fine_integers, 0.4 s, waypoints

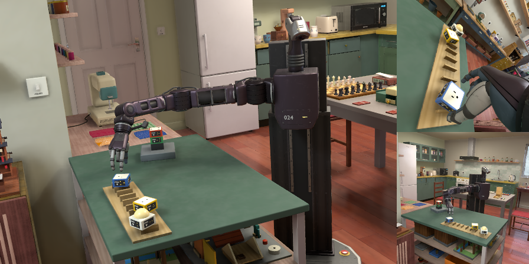R 473 -605 100, 1 -9 -100, 99 11 0, 40, tips 12 0 105, 18 78 105, 6 28 66, -11 79 102, -17 32 45. Base. Camera 2017 115 667, -93 -26 -27, -24 97 -8
47342,-60488,9979,20494,22892,-934,4042,1182,0,10451,1788,7821,10546,558,2784,6582,-1070,7922,10234,-1738,3180,4546,0,0,0

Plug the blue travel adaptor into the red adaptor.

48910,-60544,8640,19838,23370,-1064,4039,1180,55,10412,1789,7824,10601,557,2799,6632,-1073,7912,10233,-1701,3109,4618,10,18,0
